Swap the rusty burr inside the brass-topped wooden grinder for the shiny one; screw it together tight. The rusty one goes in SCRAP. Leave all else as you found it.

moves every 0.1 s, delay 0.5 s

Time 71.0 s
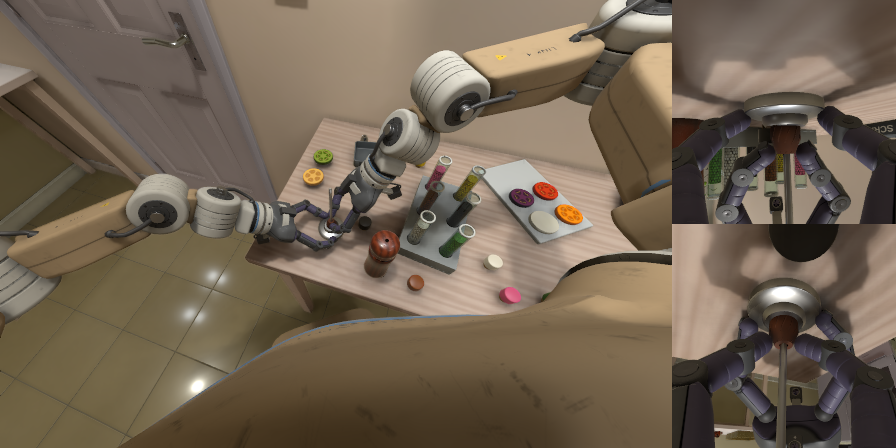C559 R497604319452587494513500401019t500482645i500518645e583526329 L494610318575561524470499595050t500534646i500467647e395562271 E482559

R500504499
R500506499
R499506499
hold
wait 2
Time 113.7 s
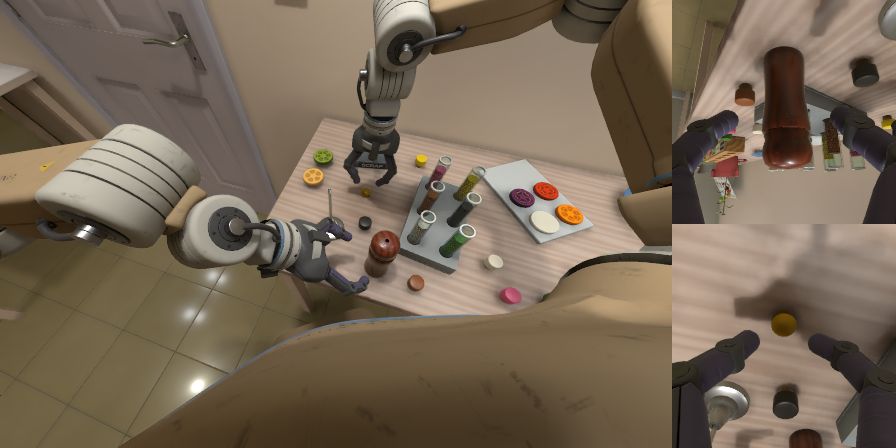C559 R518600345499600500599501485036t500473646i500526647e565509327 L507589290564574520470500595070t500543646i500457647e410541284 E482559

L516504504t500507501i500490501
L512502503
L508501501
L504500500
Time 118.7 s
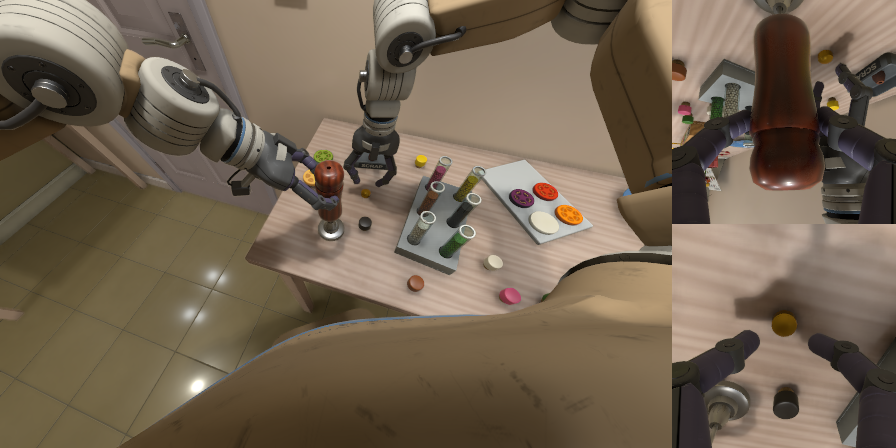C559 R518600345499600500599501484036t500473646i500526647e566509327 L495576318564574521469500595042t500530645i500471646e402530281 E482559

L500500498
L500503497
L499504497
L499504498
L500504498
L500504498
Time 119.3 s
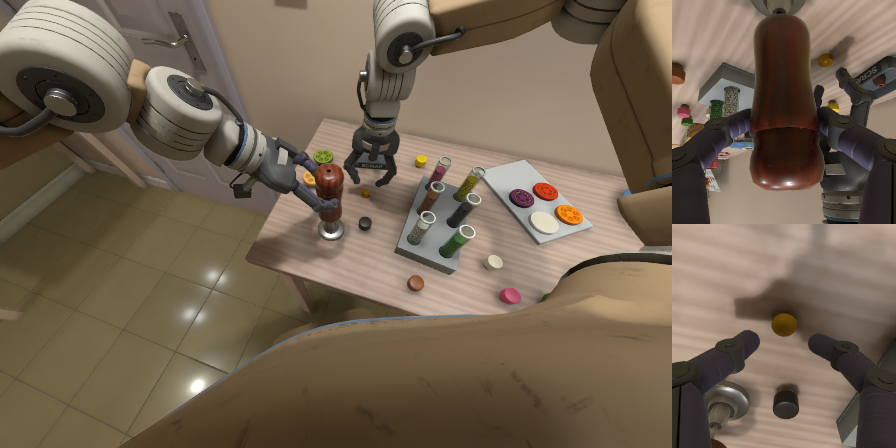C559 R518600345499600500599501484036t500473646i500526647e566509327 L495577319564574521469500595042t500530645i500471646e402530281 E482559

hold
hold
hold
hold
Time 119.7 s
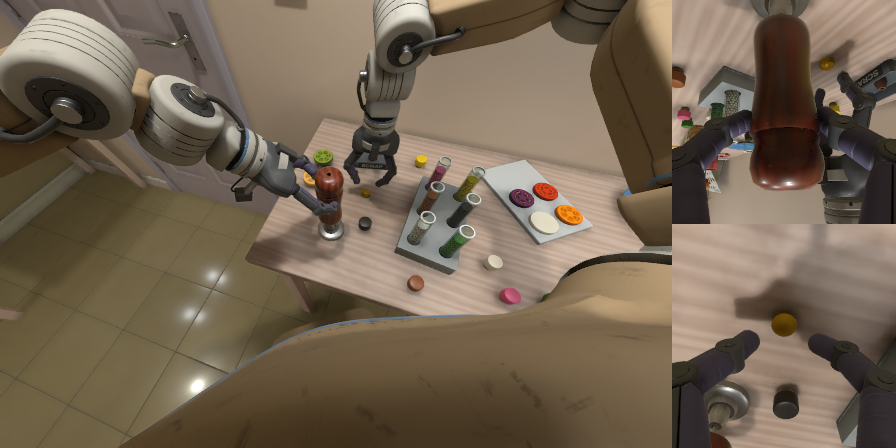C559 R518600345499600500599501484036t500473646i500526647e566509327 L495579318564574521469500595042t500530645i500471646e402532281 E482559

hold
R500504498500499499500t500503499i500496499 L500504499
R500511498t500507498i500490497 L500510499
R499517498t500503499i500496499 L500514499
R500518499t500507499i500491498 L500516499
R500514499t500498501i500504502 L499514499
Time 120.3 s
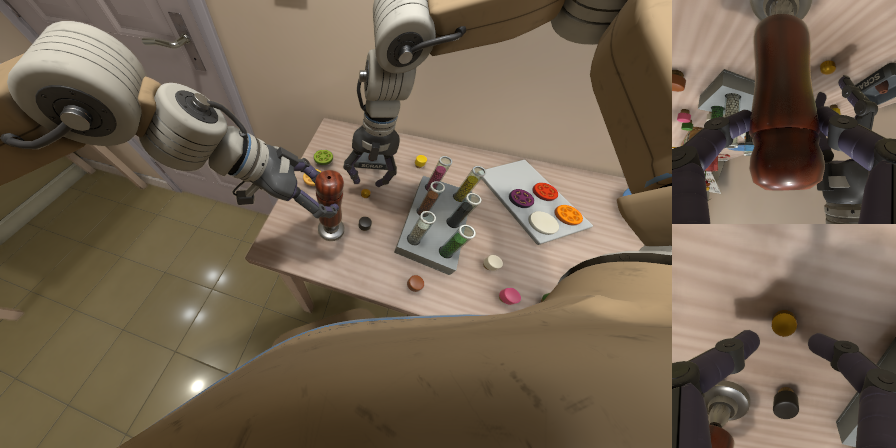C559 R518600345499600500599501484036t500473646i500526647e566509327 L495580318564574521469500595042t500530645i500471646e402533281 E482559

R500509498t500497501 L499510498
R500504498 L500507498
L500506498
hold
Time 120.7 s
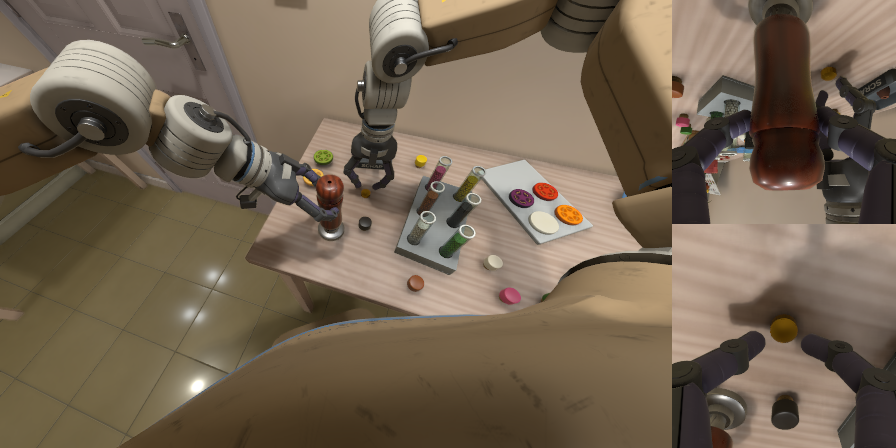C559 R518606345500600500599500485025t500478645i500520645e564513328 L495585318564574521469500595042t500530645i500471646e402537281 E482559

hold
L500499499
hold
hold
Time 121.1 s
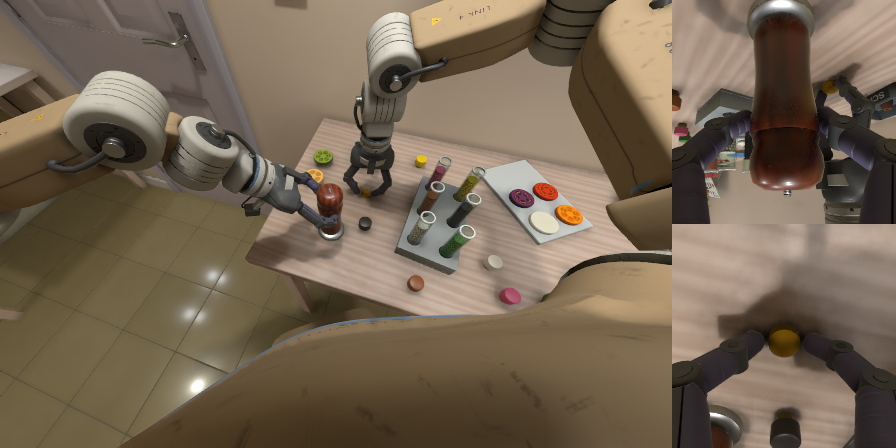C559 R518610345500600500599500485030t500476646i500523647e564515329 L495590318564574521469500595042t500530645i500471646e402540281 E482559

Rt500504500i500495500 Lt500483496i500524493
Lt500494499i500509498
Rt500504500i500494500 Lt500501500i500499500
Rt500504500i500495500 Lt500503500i500497500
Rt500501500i500498499 Lt500505500i500495500
Rt500506498i500490496 Lt500514500i500485500
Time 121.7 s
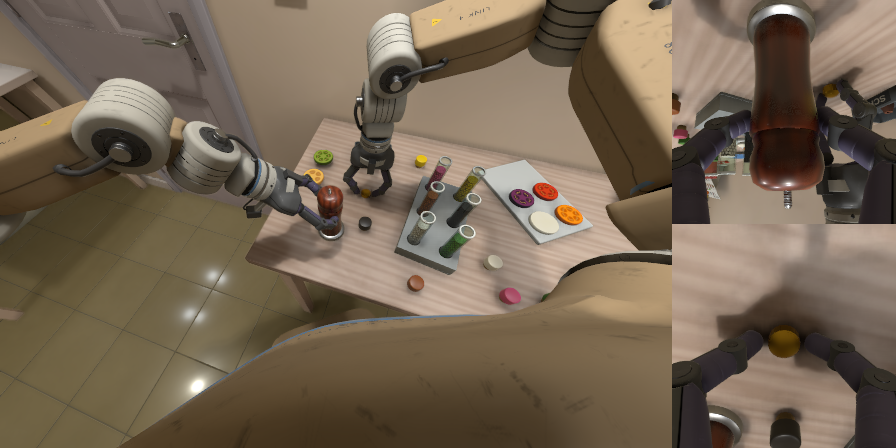C559 R518610345500600500599500485031t500476646i500523647e564515329 L495591318564574521469500595042t500530645i500471646e402540281 E482559

Rt500511496i500482493 Li500487500
Rt500515494i500478491 Lt500508500i500491500
Ri500480491 Lt500502500
Rt500515494i500480491
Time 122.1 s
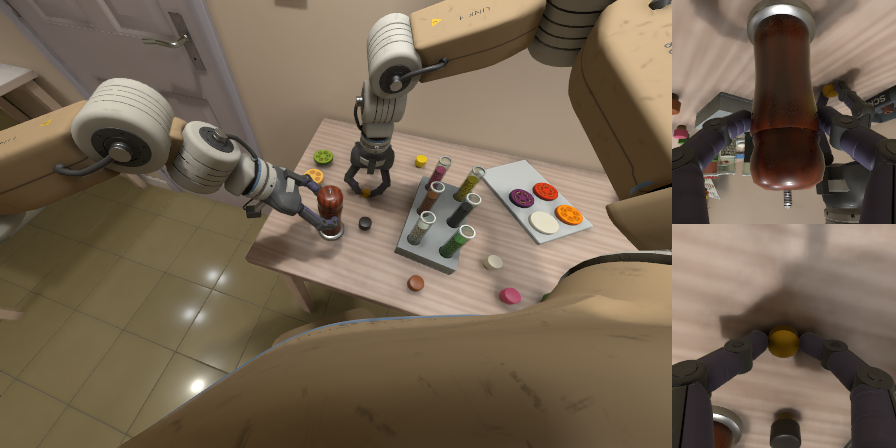C559 R518610345500600500599500485020t500481646i500518647e564515329 L495591318564574521469500595048t500533646i500469646e402540281 E482559

hold
hold
R500498499500499500500 L499500499
R500494499500497500500 L499506498501500498500
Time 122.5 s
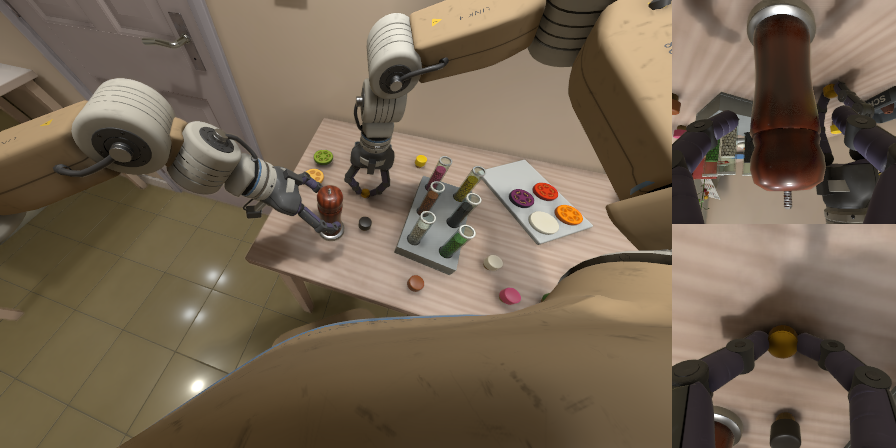C559 R518610345500600500599500485017t500482645i500515646e564515329 L495591318564574521469500595072t500545646i500456646e402540281 E482559

R500488499501494500500 L498514498501500496500
R499481498501490500500 L498521498502501493500
R499476496500486500500 L497525499503501492500
R498474495500483500500 L497527499503500492500
R496475494500482500500e495481493 L497526499502500492500
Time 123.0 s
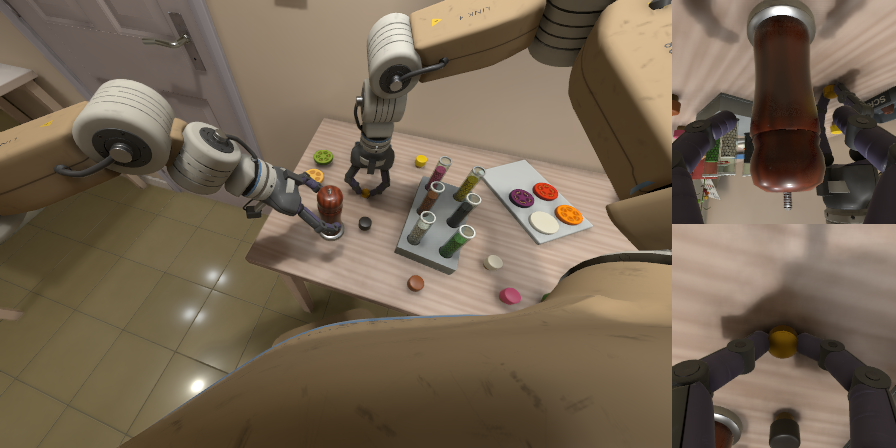C559 R518610345500600500599500486017t500482645i500515646e564515329 L495591318564574521469500595073t500545646i500456646e402540281 E482559

R495479493499482499500 L498519499
R494481492499481499500 L499514498501500498500
R494481492500481500500 L500510499
R494482492500482500500 L500508499
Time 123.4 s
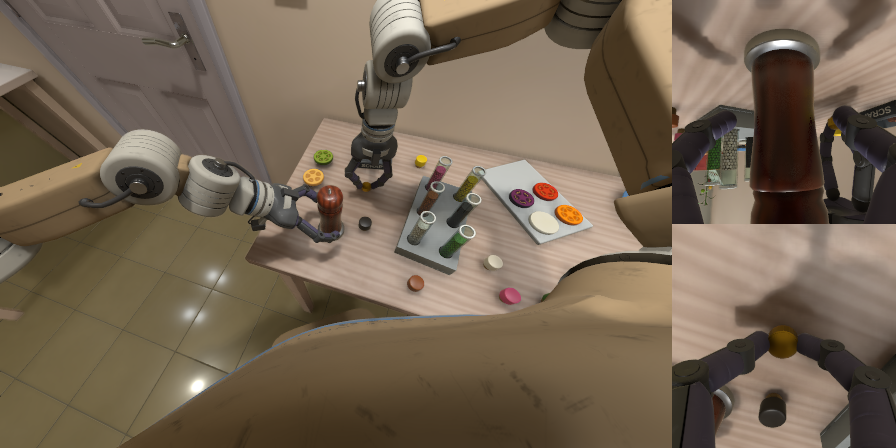C559 R518602344500600500600500503017t500482645i500515646e565510327 L495601318571567522470500595073t500545646i500456646e398550276 E482559

R494482491500482500500 L501504499
R494482491500482500500
R494482491500482500500
R493482491500481500500
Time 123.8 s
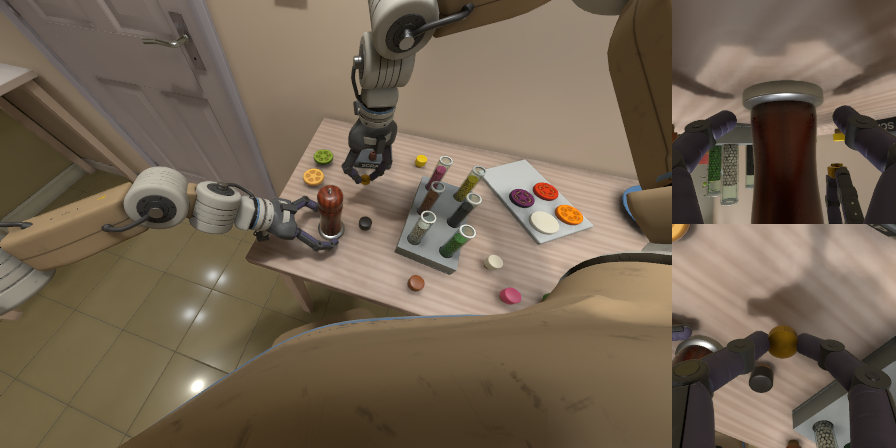C559 R516592341500600500594500534017t500482645i500515646e563501324 L494610318575562523470500596073t500545646i500456646e396559272 E482559

R493483491500481500500
R493484491500482500500
R493484490500482500500
R492484489499482500500
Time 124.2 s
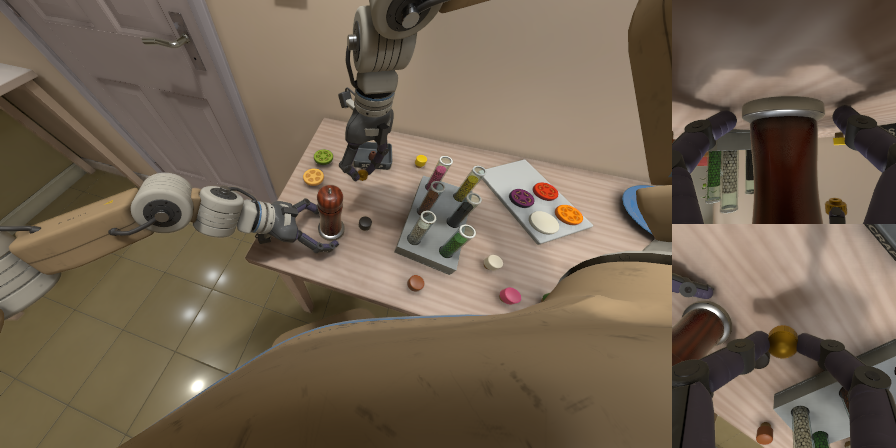C559 R513586339500600500584500555017t500482645i500515646e562497322 L494611318575562523470500596073t500545646i500456646e396560271 E482559

R492485489499482500500
R491486489500482500500
R491487488500482500500
R491488487500482500500
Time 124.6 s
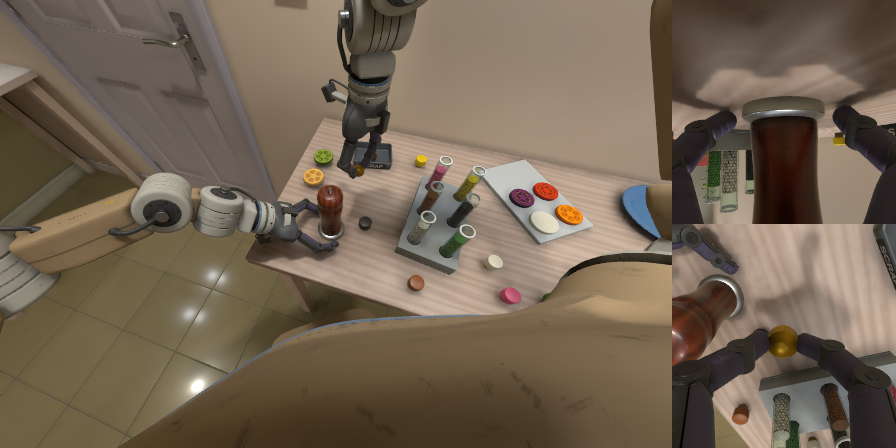C559 R510578335500600501562499578017t500482645i500515646e560491318 L494611318575562523470500595073t500545646i500456646e396560271 E482559

R490488487500481500500
R490489486500481500500
R489491486500482500500
R489494486500482500500
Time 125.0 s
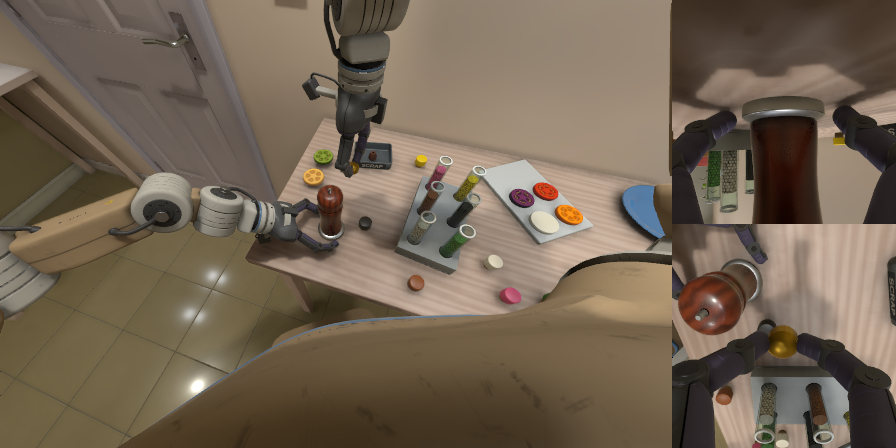C559 R506573331500600500542500591017t500482645i500515646e558487315 L494611318575562523470500595073t500545646i500456646e396560272 E482559

R489499486500483500500
R490503486500485500500
R492504489499489501500t500515494i500481492
R495503493499493501500
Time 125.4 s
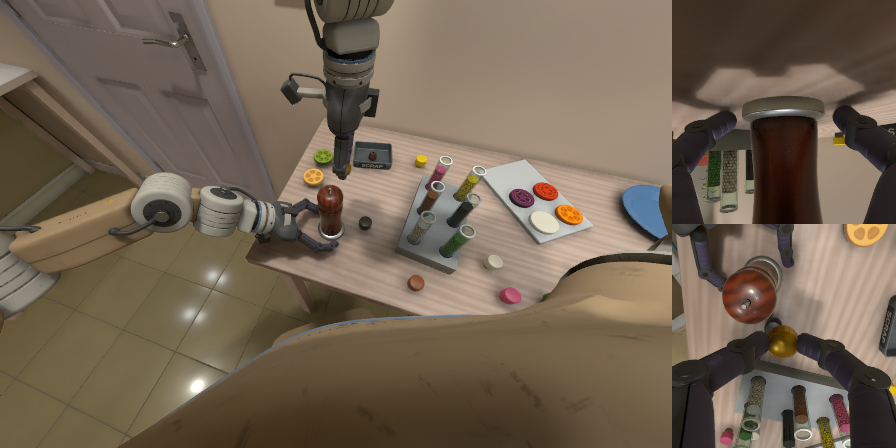C559 R501569325500600500512500599017t500482645i500515646e554483311 L494611318575562523470500595073t500545646i500456646e396560272 E482559

R498501497500497500500
R500499498
hold
hold
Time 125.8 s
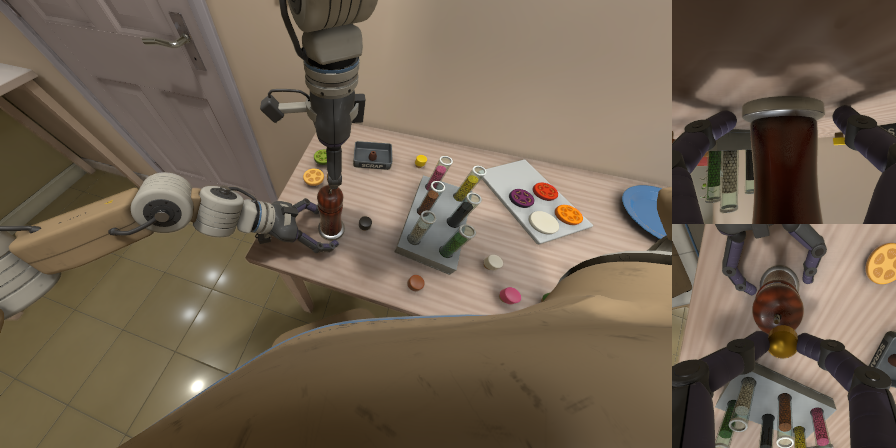C559 R497570320500600500490500599017t500482645i500515646e550483310 L494611318575562523470500595073t500545646i500456646e396560272 E482559

hold
L500499499
hold
R501499499
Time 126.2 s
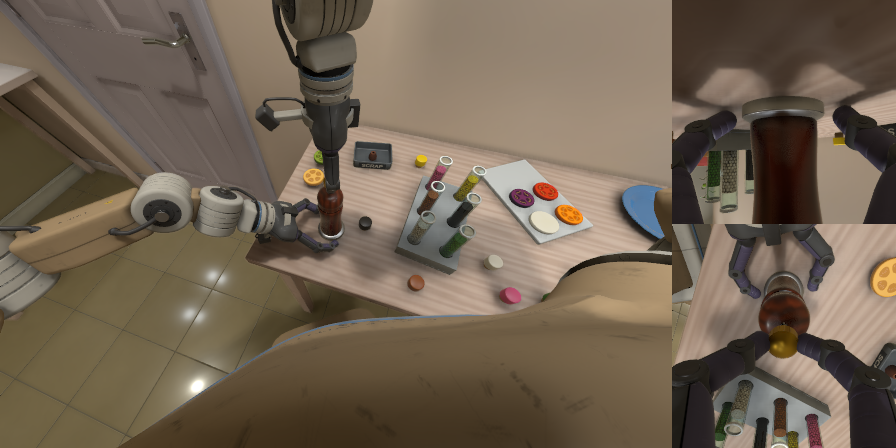C559 R496570319500600500487500599017t500482645i500516646e550483310 L494611318575562523470500595073t500545646i500456646e396560272 E482559

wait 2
R501500499
R500502499
R500504499
R500504498
R500504498
R500504499
R501504499
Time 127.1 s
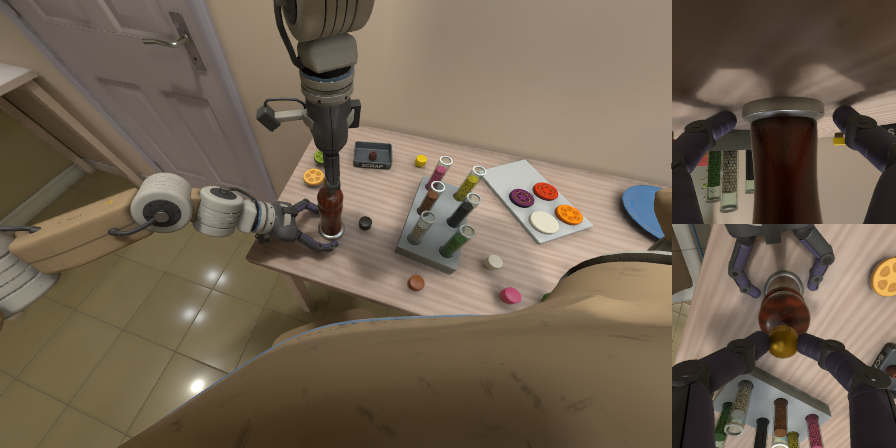C559 R496571319500600500487500599017t500482645i500516646e550483310 L494611318575562523470500595073t500545646i500456646e396560272 E482559

R501503499
R501502499
hold
hold
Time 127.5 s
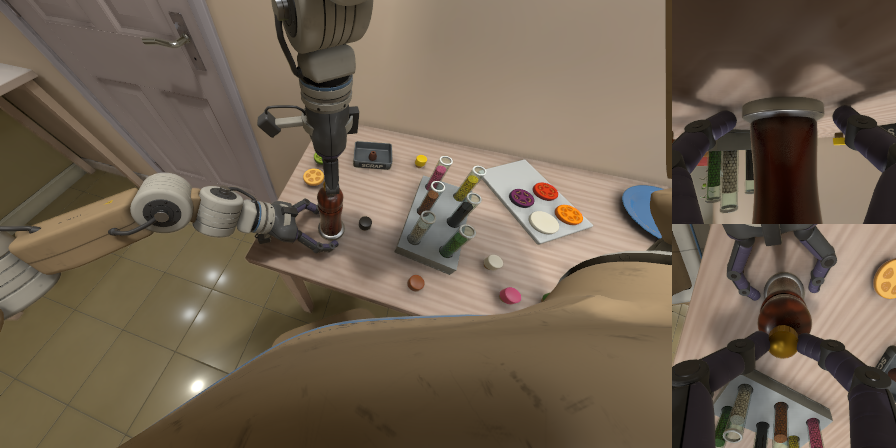C559 R496573319500600500487500599017t500482645i500516646e549484311 L494611318575562523470500595073t500545646i500456646e396560272 E482559

R501500499500503500500t500514494i500482493 Lt500494500i500506500
R501500499500510500500t500513495i500484494e499500500 Lt500496500i500505500
R501499499500528500500t500512496i500485495 Lt500485498i500522497
R501500499500545500500t500511496i500486495 Lt500495500i500505500
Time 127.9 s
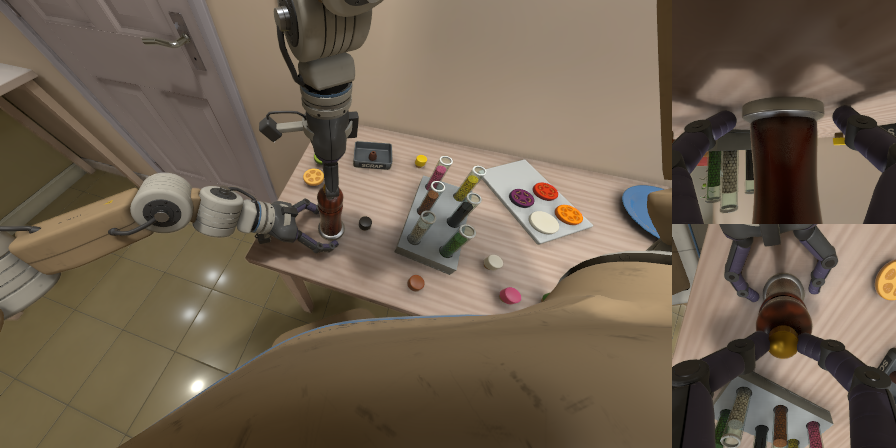C559 R496574319500600500487500599017t500483645i500516646e549485312 L494611318575562523470500595073t500545646i500456646e396560272 E482559

R501500499500553500500t500510496 Lt500500501i500499501
R501500499500554500500t500509497i500488496 Lt500489499i500517498
R501500499500554500500t500508497i500489496 Lt500476494i500535490
R501500499500555500500 Lt500467489i500547480
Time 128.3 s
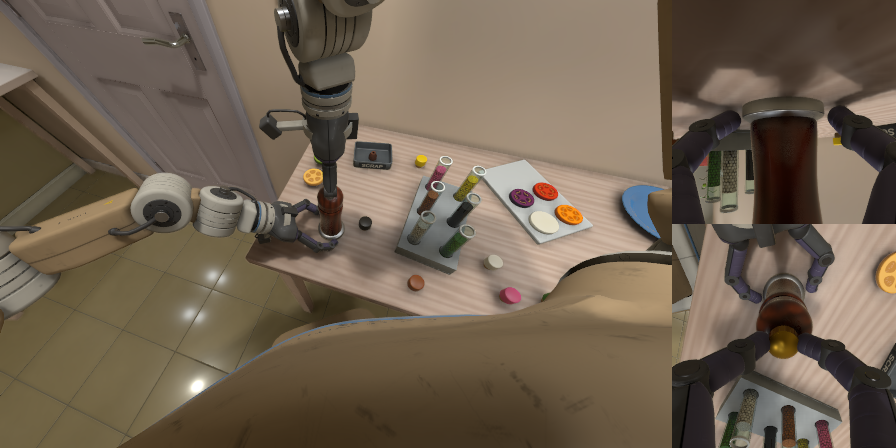C559 R496574319500600500507500600017t500483645i500516646e549485312 L494611318575562523470500595059t500539646i500463646e396560272 E482559

R501500499500554500500t500507497i500490497e499503502 Lt500472491i500542484
R501500498500555500500e498500499 Lt500476493i500536488
R500500498500554500500i500489496 Lt500486497i500526493
R500500499500554500500t500509497i500487496e498500500 Lt500491499i500519496
